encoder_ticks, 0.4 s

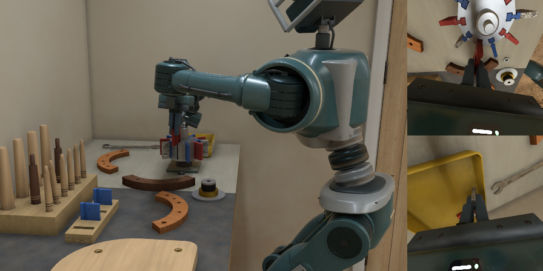R joints 81 35 -92 74 -115 64 -70, 642 -223 803, 43 -3 -90, 82 44 37, 7. L joints 94 5 -94 70 92 -97 -19, 503 9 890, -2 16 -99, -99 -11 0, 7. Torso joints 306. Base. Camera -347 1281 1271, 49 -84 -25, -86 -50 1
2971,2445,1000,2891,744,2772,1256,7,3119,2108,982,2845,3093,944,1829,7,306,0,0,2048

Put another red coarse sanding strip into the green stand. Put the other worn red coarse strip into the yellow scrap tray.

2971,2444,1000,2891,744,2772,1256,24,3115,2107,980,2843,3091,946,1829,0,306,0,0,2048
